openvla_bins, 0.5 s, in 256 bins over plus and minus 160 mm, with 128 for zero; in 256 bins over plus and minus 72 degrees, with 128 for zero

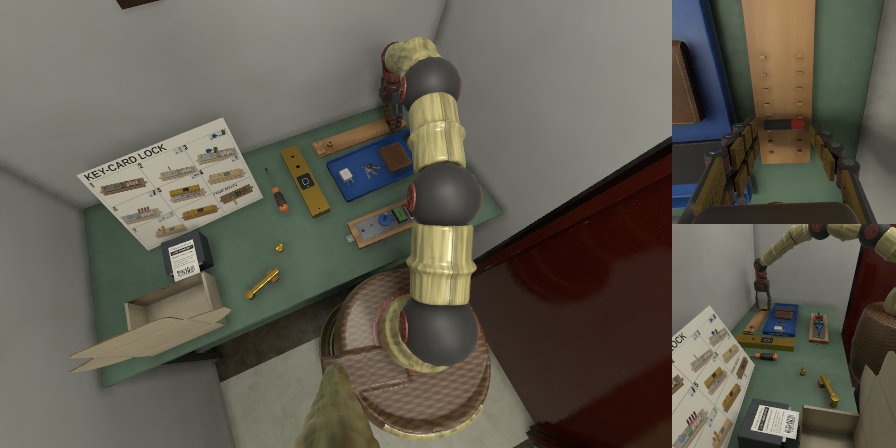R 217 -417 1146, 13 33 93, -40 -84 36, 63. Base. Camera 938, -1 -39 -92

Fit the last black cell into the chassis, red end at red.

128 129 130 128 128 128 86 128 128 128
